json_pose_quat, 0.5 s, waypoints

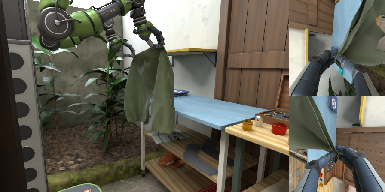R 495 -175 1176, 86 18 -48, 46 14 88, 0, tips 0 -7 146, 12 6 147, -12 4 147. L 485 129 1140, 82 -19 -54, -55 -1 -83, 0, tips 0 6 147, 12 -6 148, -12 -7 148. Base. Camera -25 -926 1073, 49 85 -18, 87 -50 0
{"right": {"position": [0.495, -0.175, 1.176], "rotation": [0.332, 0.527, 0.680, 0.387], "gripper": 0.000, "thumb": [0.000, -0.007, 0.146], "index": [0.012, 0.006, 0.147], "middle": [-0.012, 0.004, 0.147]}, "left": {"position": [0.485, 0.129, 1.140], "rotation": [0.273, -0.592, 0.648, -0.394], "gripper": 0.000, "thumb": [0.000, 0.006, 0.147], "index": [0.012, -0.006, 0.148], "middle": [-0.012, -0.007, 0.148]}, "base": [0.000, 0.000, 0.000]}

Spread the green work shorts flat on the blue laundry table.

{"right": {"position": [0.489, -0.179, 1.152], "rotation": [0.319, 0.573, 0.661, 0.364], "thumb": [0.000, 0.020, 0.130], "index": [0.012, -0.015, 0.136], "middle": [-0.012, -0.018, 0.136]}, "left": {"position": [0.490, 0.152, 1.150], "rotation": [0.316, -0.574, 0.659, -0.368], "thumb": [0.000, -0.023, 0.128], "index": [0.012, 0.016, 0.136], "middle": [-0.012, 0.015, 0.135]}}
